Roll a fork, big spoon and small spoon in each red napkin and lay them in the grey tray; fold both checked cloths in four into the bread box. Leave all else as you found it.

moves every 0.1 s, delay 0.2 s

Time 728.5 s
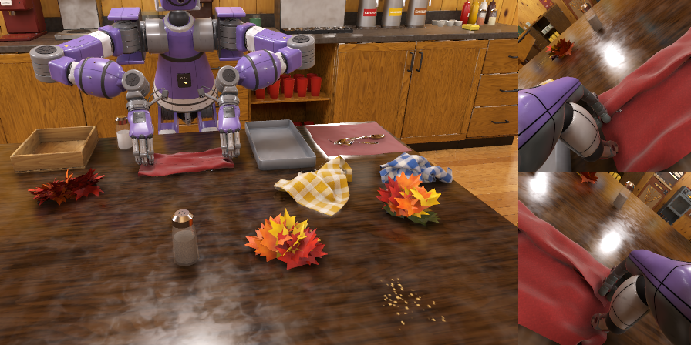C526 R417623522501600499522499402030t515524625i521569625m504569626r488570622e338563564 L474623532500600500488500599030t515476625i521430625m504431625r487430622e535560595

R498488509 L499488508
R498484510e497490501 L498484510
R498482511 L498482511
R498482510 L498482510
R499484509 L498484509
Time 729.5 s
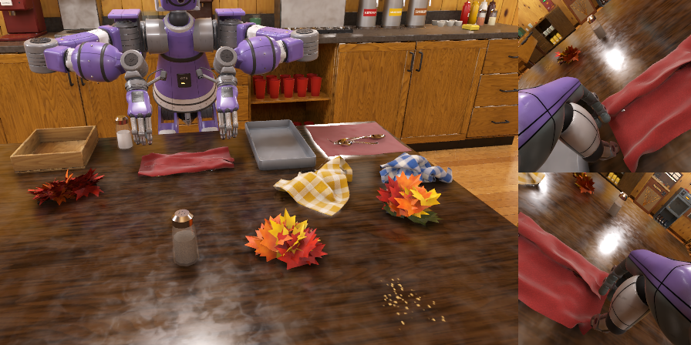C526 R416610530501600499522499402031t515524625i521570625m504569626r488570622e335557566 L472610540500600499488501599031t515476625i521430625m504430625r487430622e537555598

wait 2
R500503501 L499503501
R500506501 L498506502
R500511502 L497511504e498503498
R500516502 L496516506e498505498
R500519503 L495518506e500507499
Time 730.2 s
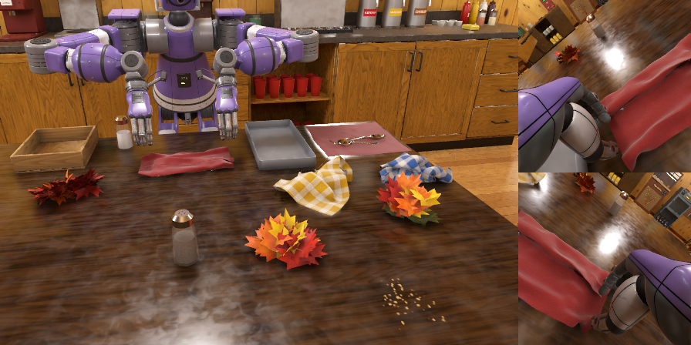C526 R416612530501600500522499402031t515524625i521570625m504569626r488570622e335557566 L472612540500600500488500599031t515476625i521430625m504430625r487430622e537555598

R500519503 L496519506
R500516502 L497516504
R500514501 L499514502
R500511500 L500511501
R500509500 L500509500
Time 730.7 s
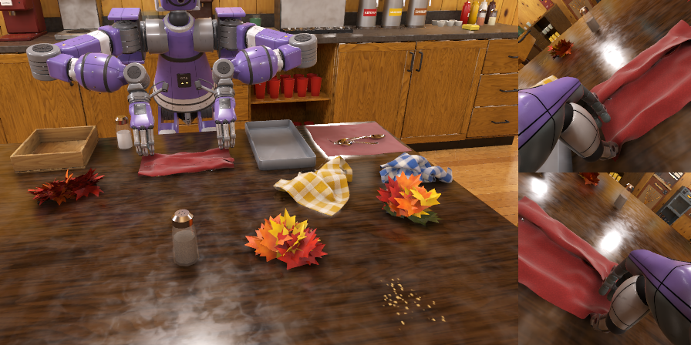C526 R416621532500600500522499402031t515524625i521570625m504569626r488570622e335562566 L470621543500600500488500599031t515476625i521430625m504430625r487430622e536559597

R500506500e502500499 L500506500
R500504500 L500504500
L500502500
hold
hold
